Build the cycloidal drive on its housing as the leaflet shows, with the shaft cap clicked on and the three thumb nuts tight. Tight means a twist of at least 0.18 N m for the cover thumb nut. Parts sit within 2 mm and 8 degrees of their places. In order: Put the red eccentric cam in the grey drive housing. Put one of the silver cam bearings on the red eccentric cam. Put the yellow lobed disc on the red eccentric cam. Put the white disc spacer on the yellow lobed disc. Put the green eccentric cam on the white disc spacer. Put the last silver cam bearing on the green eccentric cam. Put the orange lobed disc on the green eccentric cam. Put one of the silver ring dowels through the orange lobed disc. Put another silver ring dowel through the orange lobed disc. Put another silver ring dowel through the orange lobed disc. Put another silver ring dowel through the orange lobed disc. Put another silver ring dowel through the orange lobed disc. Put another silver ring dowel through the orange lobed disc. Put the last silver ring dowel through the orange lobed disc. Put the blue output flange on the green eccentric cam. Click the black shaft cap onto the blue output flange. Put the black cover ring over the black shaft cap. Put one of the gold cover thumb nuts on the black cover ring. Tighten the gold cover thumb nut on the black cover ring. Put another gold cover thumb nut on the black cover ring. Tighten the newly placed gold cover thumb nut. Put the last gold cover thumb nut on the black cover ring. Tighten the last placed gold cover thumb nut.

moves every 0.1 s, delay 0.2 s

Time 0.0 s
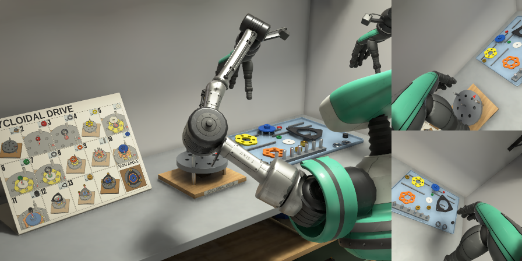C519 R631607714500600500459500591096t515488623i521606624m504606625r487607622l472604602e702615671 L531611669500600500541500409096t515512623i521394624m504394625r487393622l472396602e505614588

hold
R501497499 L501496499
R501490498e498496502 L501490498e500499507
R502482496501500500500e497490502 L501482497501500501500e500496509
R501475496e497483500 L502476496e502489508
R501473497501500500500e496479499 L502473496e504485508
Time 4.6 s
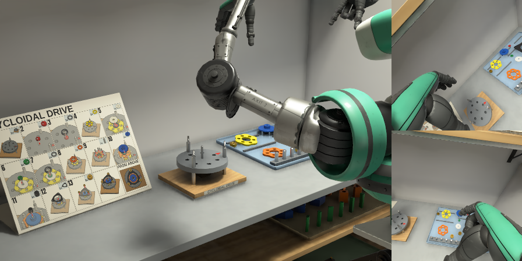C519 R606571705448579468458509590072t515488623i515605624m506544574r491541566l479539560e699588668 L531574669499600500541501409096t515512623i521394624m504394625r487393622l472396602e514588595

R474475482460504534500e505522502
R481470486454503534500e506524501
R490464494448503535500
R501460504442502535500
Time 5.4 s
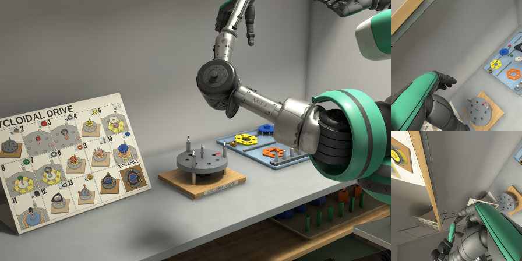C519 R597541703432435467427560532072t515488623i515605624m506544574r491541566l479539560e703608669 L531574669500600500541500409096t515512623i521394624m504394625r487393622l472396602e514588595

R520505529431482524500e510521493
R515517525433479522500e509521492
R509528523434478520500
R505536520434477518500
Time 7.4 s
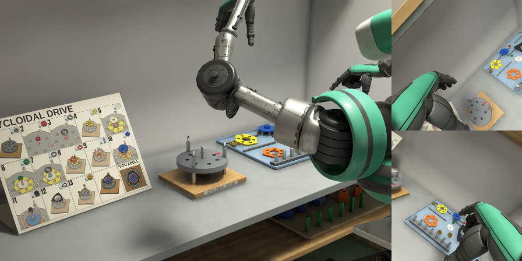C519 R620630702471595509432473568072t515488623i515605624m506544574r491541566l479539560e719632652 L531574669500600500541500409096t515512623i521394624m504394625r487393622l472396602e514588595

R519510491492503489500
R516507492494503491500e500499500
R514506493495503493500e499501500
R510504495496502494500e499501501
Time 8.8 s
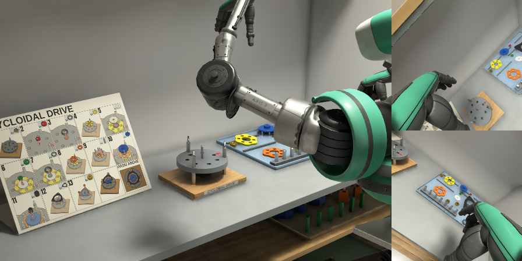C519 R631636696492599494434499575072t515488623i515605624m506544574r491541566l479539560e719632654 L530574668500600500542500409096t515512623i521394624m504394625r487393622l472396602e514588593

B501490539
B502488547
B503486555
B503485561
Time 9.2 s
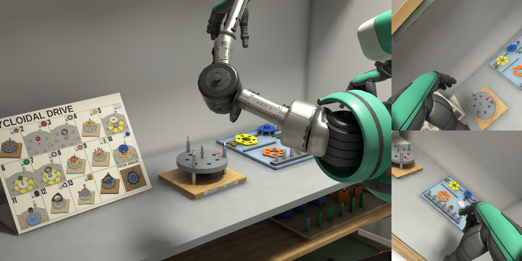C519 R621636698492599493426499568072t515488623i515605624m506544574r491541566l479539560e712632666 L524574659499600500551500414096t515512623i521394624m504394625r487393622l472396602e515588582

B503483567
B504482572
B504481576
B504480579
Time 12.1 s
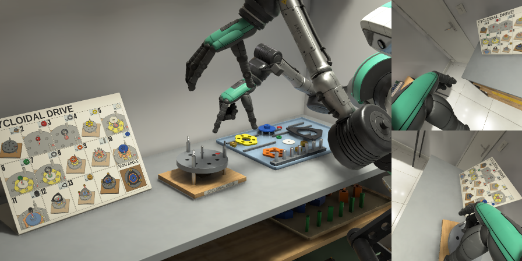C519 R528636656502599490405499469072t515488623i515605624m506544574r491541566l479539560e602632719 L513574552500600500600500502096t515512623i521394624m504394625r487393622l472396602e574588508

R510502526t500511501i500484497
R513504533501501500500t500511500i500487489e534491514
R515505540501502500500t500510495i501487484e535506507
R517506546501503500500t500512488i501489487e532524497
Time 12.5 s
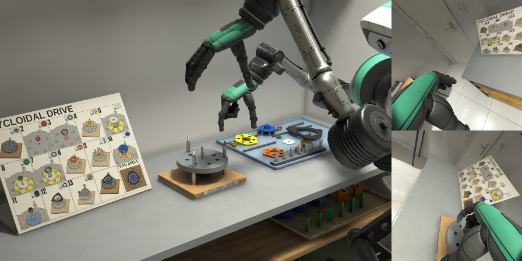C519 R531637664502600490405499470052t515498624i515588623m506544574r491541566l479539560e613628724 L513574552500600500600500502096t515512623i521394624m504394625r487393622l472396602e574588508

R518507551501504499500t501512483i501490493
R519508553502504499500t501509486i501492498
R520508553502504499500t501511492
R520508553502504499500t499504499i500499499
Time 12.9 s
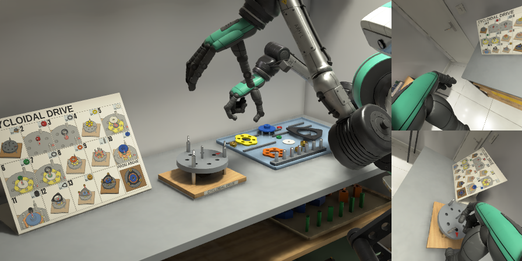C519 R538639684501600491403498474030t516514611i517574608m506544574r491541566l479539560e626640721 L513574552500600500600500502096t515512623i521394624m504394625r487393622l472396602e574588508

R519508553502504499500t500505499i501494498m500500498r500500498l500500499
R519509552502504499500i500499500m500499500r499500500l500501500
R519510552502504499500t501503499m500500501l500501500
R519512552502504499500t501503500m500500501l500500501
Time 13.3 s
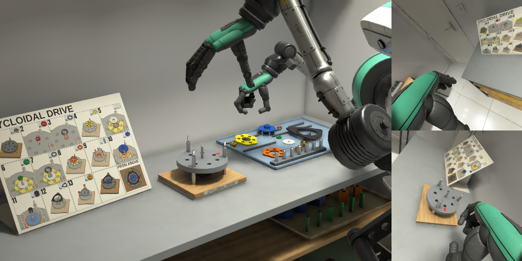C519 R546643707500600492402499480020t516521607i517568607m506544573r491541565l479539559e635648717 L513574552500600500600500502096t515512623i521394624m504394625r487393622l472396602e574588508

R519515551502504499500t500503499i500497499m500500499r500500499l500500499
R518517551502504499500t500501500i500501500m500500499r500499500l500499500
R518518550502504499500t500501500m500500501
R518520549502503500500m500500501r500500501
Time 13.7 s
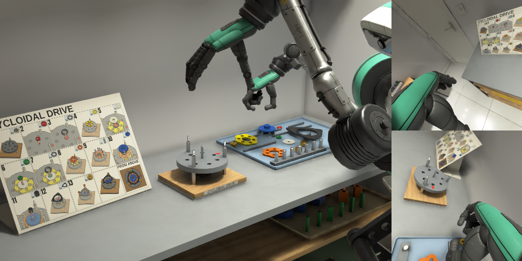C519 R555648729501600495401500486016t517525606i517567607m506543574r490541566l478539559e639651714 L513574552500600500600500502096t515512623i521394624m504394625r487393622l472396602e574588508

R517522549501503500500
R517523548501504500500
R517523548502504500500
R518523548502504500500
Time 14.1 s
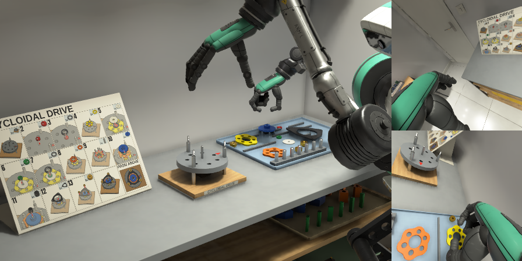C519 R562657750500600496400500491016t517525606i517569607m506543574r490540566l478539560e642651713 L513574552500600500600500502096t515512623i521394624m504394625r487393622l472396602e574588508

R518523548502504499500
R517522548502504499500
R516522548502504500500
R516523546502504500500
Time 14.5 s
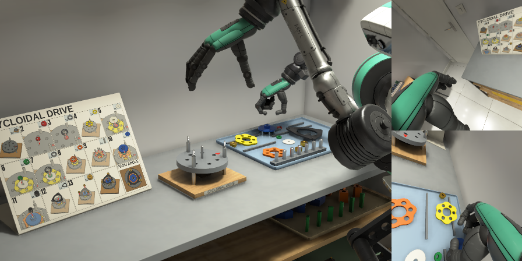C519 R570667770501600498400500496016t517525606i517569607m506543574r490540566l478539560e641648716 L513574552500600500600501502096t515512623i521394624m504394625r487393622l472396602e574588508

R515522540502504500500
R512519533502503500500
R508517524
R505514515501501500500
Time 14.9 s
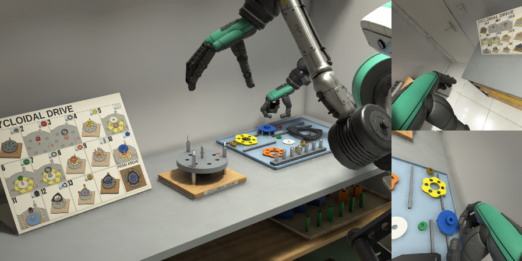C519 R577676789500600499400500502016t517525606i517569607m506543574r490540566l478539560e637642720 L513574552499600500600501502096t515512623i521394624m504394625r487393622l472396602e574588508

R502508507
hold
hold
R500500499
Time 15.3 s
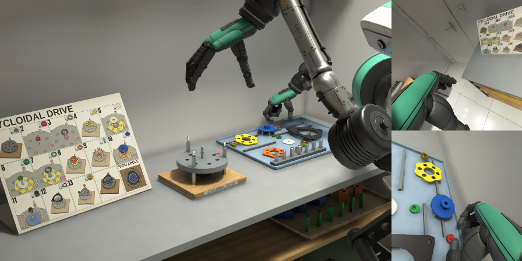C519 R579681794500600500400500503016t517525606i517569607m506543574r490540566l478539560e635640722 L513574552500600500600500502096t515512623i521394624m504394625r487393622l472396602e574588508

hold
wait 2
R501501500
R502503501
R502504501500501500500
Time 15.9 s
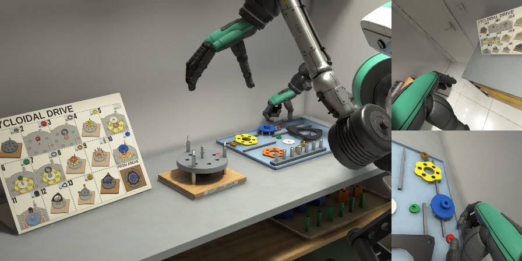C519 R579681794500600500400500503016t517525606i517569607m506543574r490540566l478539560e635640721 L513574552500600500600500502096t515512623i521394624m504394625r487393622l472396602e574588508

R502504502
R502505502500501500500
R502504501
R502505501500501500500
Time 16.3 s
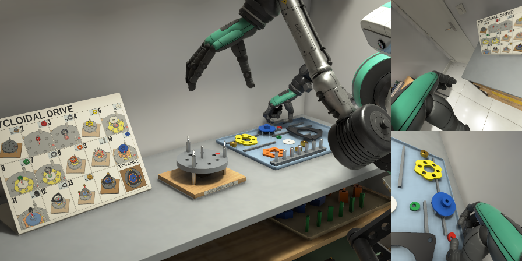C519 R580683795500600500400500504016t517525606i517569607m506543574r490540566l478539560e635641721 L513574552500600500600500502096t515512623i521394624m504394625r487393622l472396602e574588508

R503504502
R502504501500501500500
hold
R500502500
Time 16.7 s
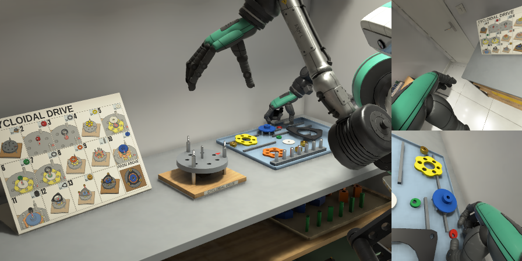C519 R580685795500600500400500505016t517525606i517569607m506543574r490540566l478539560e635641721 L513574552500600500600500502096t515512623i521394624m504394625r487393622l472396602e574588508

R500501500
R500502500
hold
R500502500
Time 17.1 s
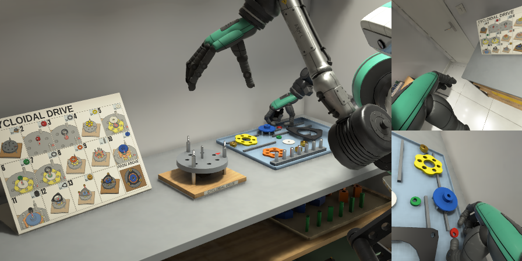C519 R580686795500600500400500505016t517525606i517569607m506543574r490540566l478539560e635641721 L513574552500600500600500502096t515512623i521394624m504394625r487393622l472396602e574588508

R500502500
R501502500
R501502500
R500503500
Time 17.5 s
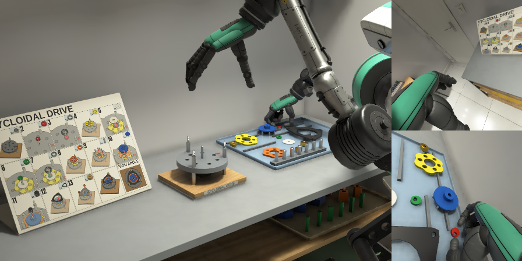C519 R580687795500600500400500505016t517525606i517569607m506543574r490540566l478539560e635641721 L513574552500600500600500502096t515512623i521394624m504394625r487393622l472396602e574588508

R500500500i500499500
hold
Ri500499501
hold
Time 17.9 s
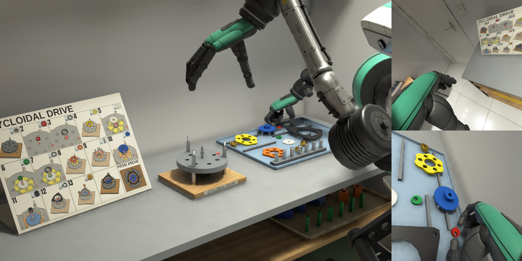C519 R581687795500600500400500505016t517525606i517569607m506543574r490540566l478539560e635642721 L513574552500600500600500502096t515512623i521394624m504394625r487393622l472396602e574588508

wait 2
Rt500503500i500496500
R500500500t500505500i500495500
R500500499i500495499
Ri501494499
Ri501495500
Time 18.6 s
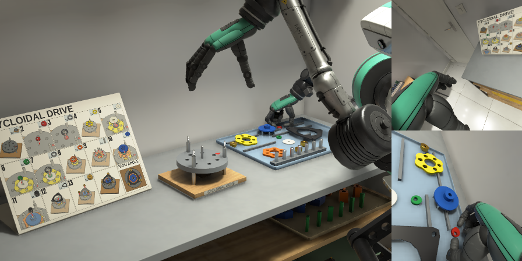C519 R581687795500600500400500505011t517528606i517565608m506543574r490540566l478539560e635642721 L513574552500600500600500502096t515512623i521394624m504394625r487393622l472396602e574588508

Rt500501500i500495500
Rt500502500i500495500
Rt500500499i500499499
Rt501503498i501497498m500500498r500500498l501501498
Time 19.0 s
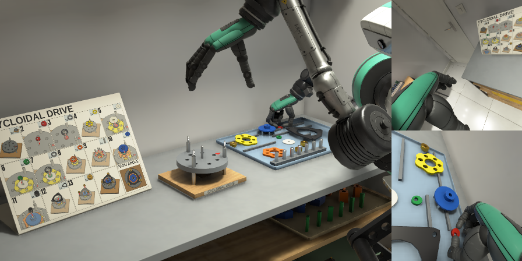C519 R581687795500600500400500505007t517530606i518560608m506543574r490540566l478539560e636642721 L513574552500600500600500502096t515512623i521394624m504394625r487393622l472396602e574588508

Rt501504498i501496497m500500497r500500497
Rm500500497l501501497
Rt500504498i501494497m500500497r500500497l501500497
Rm500500497r500500497
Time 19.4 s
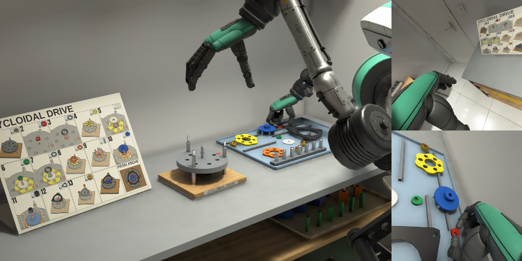C519 R581687795500600500400500505006t518531606i518561608m506543572r490540564l479539558e636642721 L513574552500600500600500502096t515512623i521394624m504394625r487393622l472396602e574588508

Rm500500497l500500498
Rm500500497r500500497l500500498
hold
Rm500500497r500501497l500501498
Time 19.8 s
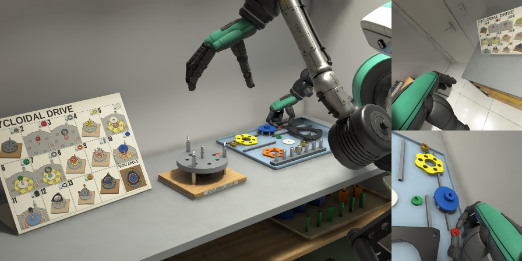C519 R581687795500600500400500505006t518531607i518561608m506543568r490540560l479540554e636642721 L513574552500600500600500502096t515512623i521394624m504394625r487393622l472396602e574588508

hold
Rm500500497r500501498l500501498
R500498500
R500491500m500501498r500501498l500501498
R497483497500501500500
R490478490500505500500
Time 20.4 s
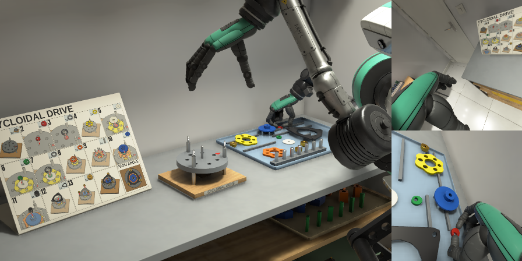C519 R581686795500600500400500505006t518531607i518561608m506543564r490541558l478541552e636641721 L513574552500600500600500502096t515512623i521394624m504394625r487393622l472396602e574588508

R483479483500509500500m500501499r500502499
R478482479500513500500
R475486477500517501500
R473489475499519501500
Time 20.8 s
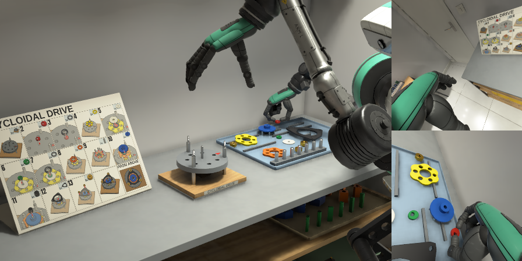C519 R575678790500600500401500515007t518531607i518561608m506545563r490543556l478542551e638646718 L513574552500600500600500502096t515512623i521394624m504394625r487393622l472396602e574588508

R473491474499519501500
R472492474499519501500
R472493474499519500500
R472495474499518500500
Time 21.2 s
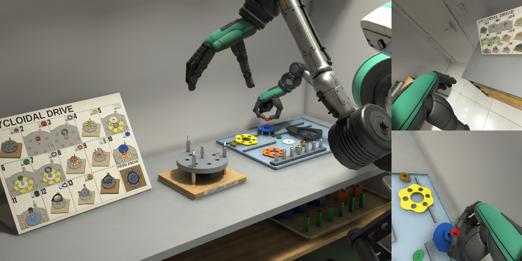C519 R564673780500600500409500541007t518531607i518561608m506545562r490543556l478542551e639652713 L513574552500600500600500502096t515512623i521394624m504394625r487393622l472396602e574588508

R472497474500518501500
R472500474500519501500
R472501474499519500500
R472503474499519500500
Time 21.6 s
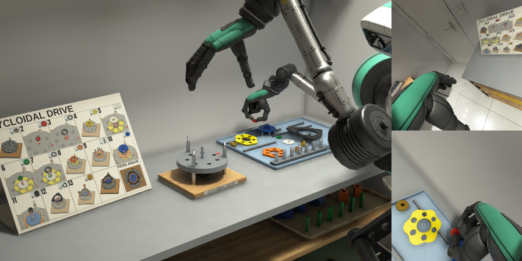C519 R552672769500600500424500565007t518531607i518561608m506545562r490543556l478542551e635655711 L513574552500600500600500502096t515512623i521394624m504394625r487393622l472396602e574588508

R472505475500519500500
R472507475500519500500
R472508475499519501500
R473510475499519501500
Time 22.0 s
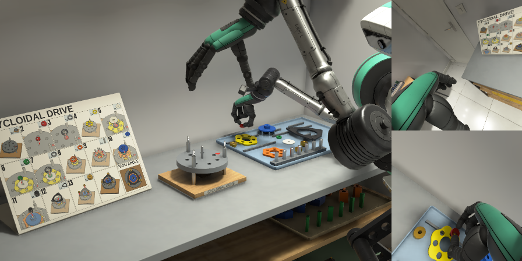C519 R540674758500600500445500583007t518531607i518561608m506545562r490543556l478542551e626656710 L513574552499600500600501502096t515512623i521394624m504394625r487393622l472396602e574588508

R473511476500519500500
R474511477500519500500
R475511477500518500500
R477512478499517500500t499504497
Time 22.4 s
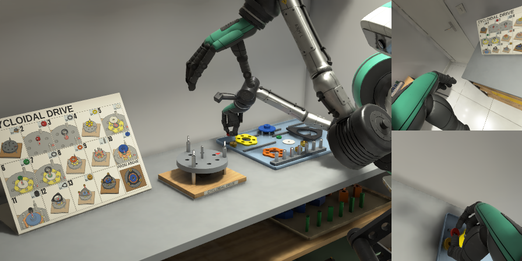C519 R528678747500600500471500596007t518531607i518561608m506545562r490543556l478542551e613657706 L513574552499600500600501502096t515512623i521394624m504394625r487393622l472396602e574588508

R479512480499515500500
R483511484500509500500
R488509489501504500500
R494505495
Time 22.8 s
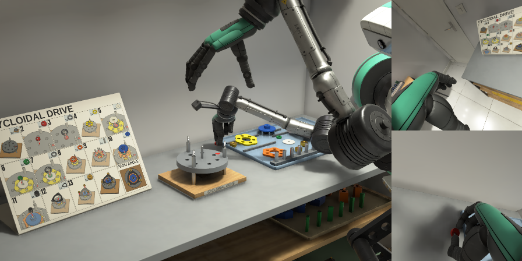C519 R518683738500600500494500600007t517531607i518561608m506545562r490543556l478542551e600657699 L513574552499600500600501502096t515512623i521394624m504394625r487393622l472396602e574588508

hold
hold
hold
hold
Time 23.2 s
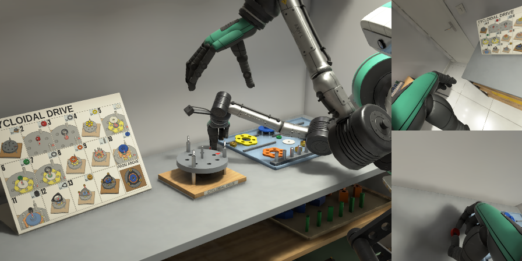C519 R516685736500600501495499600007t517531607i518561608m506545562r490543556l478542551e599657698 L513574552500600500600500502096t515512623i521394624m504394625r487393622l472396602e574588508

R500500500
R500502500
R501504500
R501505500
R500505500
R500504500
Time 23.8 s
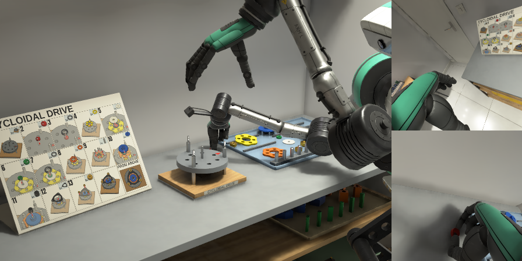C519 R516686736500600500495500600007t517531607i518561608m506545562r490543556l478542551e599657697 L513574552500600500600500502096t515512623i521394624m504394625r487393622l472396602e574588508

R500503500
R500502500
hold
R501501500
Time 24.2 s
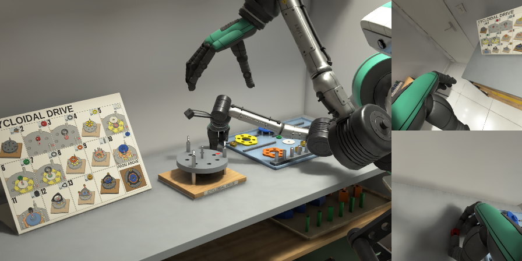C519 R516688736500600501495499600007t517531607i518561608m506545562r490543556l478542551e599658697 L513574552500600500600500502096t515512623i521394624m504394625r487393622l472396602e574588508

hold
R500500500
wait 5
Rt499503498i501495498
Rt499501499i500498499
R500499500t500499500i500501500
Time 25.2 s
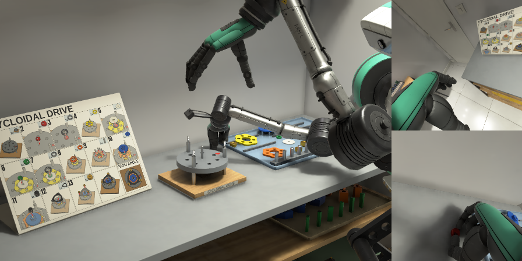C519 R516688736500600501495500600007t517532607i518561608m506545562r490543556l478542551e600658697 L513574552500600500600500502096t515512623i521394624m504394625r487393622l472396602e574588508

Rt500498500
Rt501497501i500502500
Rt500494501i499506500m500499503r500498502l500499502
Rt500495500i499507500m500498507r500499504l500499503
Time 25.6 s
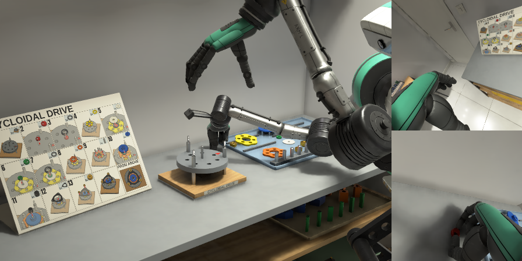C519 R516688736500600500495500600008t517530606i518562608m506545562r490543556l478542551e599658697 L513574552500600500600500502096t515512623i521394624m504394625r487393622l472396602e574588508

Rm500499508r500498507l501498506
Rm500499507l500500504
Rm500500505r500499503l500500502
Rr500500502l500500502
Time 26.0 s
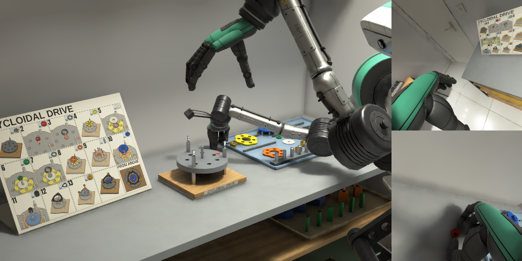C519 R516688736500600500495500600016t517525607i517568608m506543570r490541561l478540555e599658697 L513574552500600500600500502096t515512623i521394624m504394625r487393622l472396602e574588508

Rm500500502r500500502
hold
Rr500500502l500500502
R501499500
R501495500r500499501
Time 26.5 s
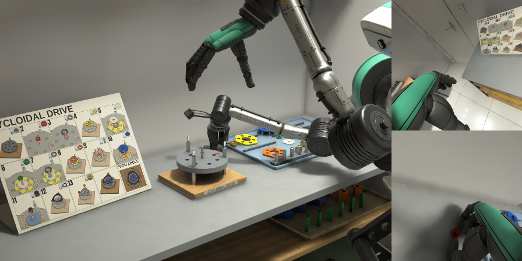C519 R516688736500600501495500600016t517525607i517569608m506543574r490541565l478540558e599658697 L513574552500600500600500502096t515512623i521394624m504394625r487393622l472396602e574588508

R501491500l501499501
R500488500
R500487500
R500491500
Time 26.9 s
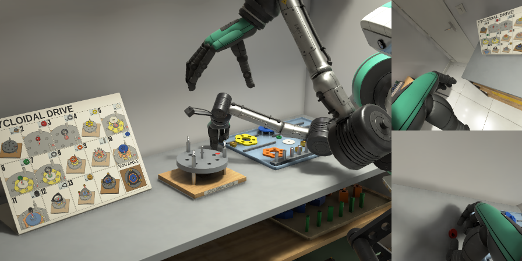C519 R516685736500600501495499600016t517525607i517569608m506543574r490540566l479539560e599657698 L513574552500600500600500502096t515512623i521394624m504394625r487393622l472396602e574588508

hold
hold
R500497500500492500500
R499495500500483500500
